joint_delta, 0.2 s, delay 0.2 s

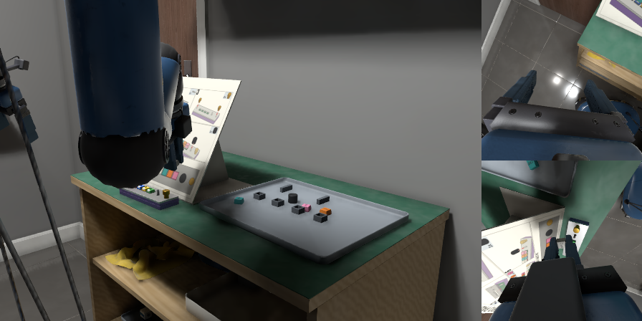R joints -22 -5 117 -1 -89 117, 454 -69 104, 37 13 -92, -93 12 -36, 17. L joints 20 -8 127 0 -91 150, 443 349 149, 44 16 -88, -12 -96 -24, 94. Torso joints 705. Camera -311 -495 329, 91 32 -25, 33 -94 0

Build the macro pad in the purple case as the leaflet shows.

R412727214511356765483 L500498503500500500500
